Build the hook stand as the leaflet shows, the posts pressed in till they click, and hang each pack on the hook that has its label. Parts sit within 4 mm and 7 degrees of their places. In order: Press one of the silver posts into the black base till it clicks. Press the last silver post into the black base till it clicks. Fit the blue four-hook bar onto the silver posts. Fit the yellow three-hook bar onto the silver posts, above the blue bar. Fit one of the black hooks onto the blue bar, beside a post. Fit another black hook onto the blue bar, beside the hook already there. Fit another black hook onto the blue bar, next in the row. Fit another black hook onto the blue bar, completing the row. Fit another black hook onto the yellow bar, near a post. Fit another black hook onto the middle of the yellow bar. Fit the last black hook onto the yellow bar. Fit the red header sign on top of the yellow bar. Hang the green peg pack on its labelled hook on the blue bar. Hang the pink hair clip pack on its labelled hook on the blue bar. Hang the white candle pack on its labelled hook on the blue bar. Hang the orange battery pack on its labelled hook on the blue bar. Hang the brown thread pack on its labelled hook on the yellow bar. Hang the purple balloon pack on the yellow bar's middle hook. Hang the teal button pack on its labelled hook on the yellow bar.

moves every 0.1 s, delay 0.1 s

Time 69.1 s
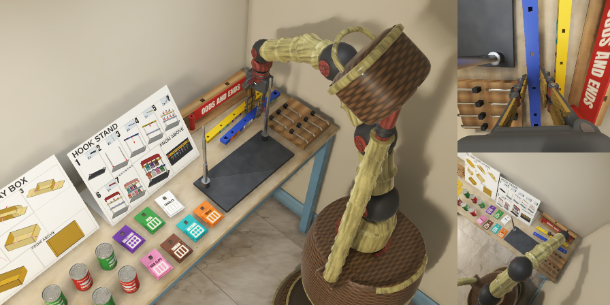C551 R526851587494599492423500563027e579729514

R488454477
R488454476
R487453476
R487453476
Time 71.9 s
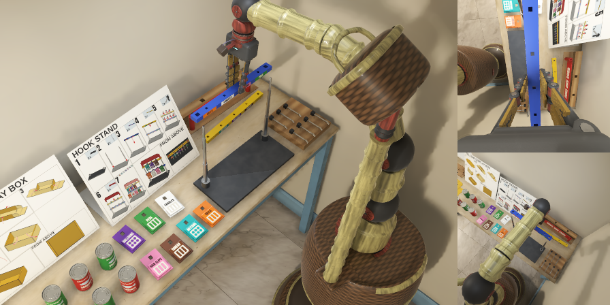C551 R509780542493599492428501570027e593707476

R510505492
R506506496
hold
R502500499
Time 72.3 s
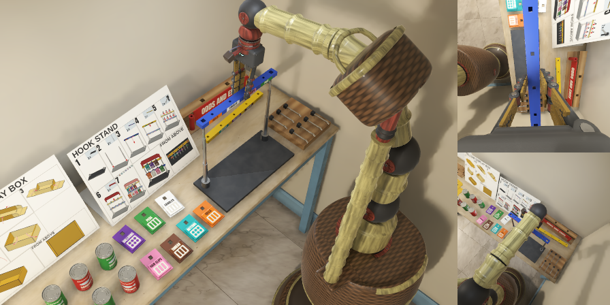C551 R513783540494599492428501570027e595706475

hold
hold
hold
R501499500
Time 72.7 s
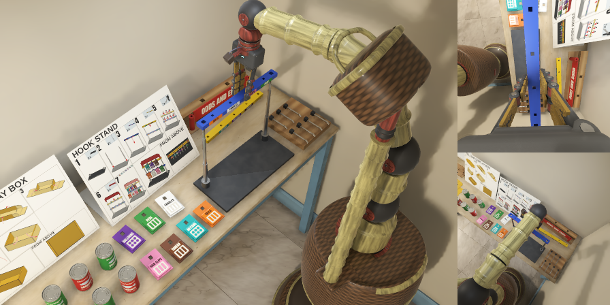C551 R513783539494599492428501570027e595706474

R501501500
R501502500
R502502500
R502501500
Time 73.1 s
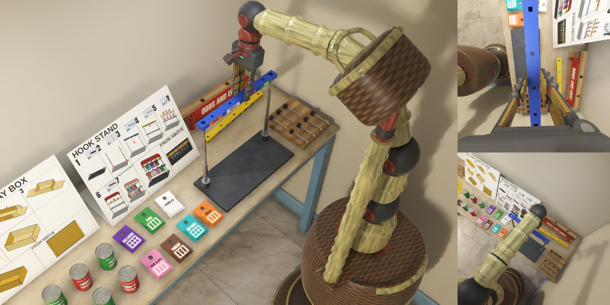C551 R512784539494599492428501570027e595706475

R502502499
R501503499
R501504500
R502504500
